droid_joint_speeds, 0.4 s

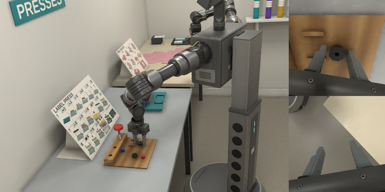R joints 121 61 -129 107 -75 11 50, 461 -470 991, 0 0 -100, 99 -13 0, 52. L joints 86 85 -124 121 -56 -19 40, 274 509 804, 0 1 -100, -98 -18 0, 42. Torso joints 755. Base. Camera -687 1573 1759, 58 -69 -43, -79 -61 -9

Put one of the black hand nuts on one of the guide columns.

[0.00, 0.00, 0.00, 0.00, 0.00, 0.00, 0.00, 0.53, 0.00, 0.00, 0.00, 0.00, 0.00, 0.00, 0.00, 0.98, 0.000, 0.000, 0.000, 0.000]
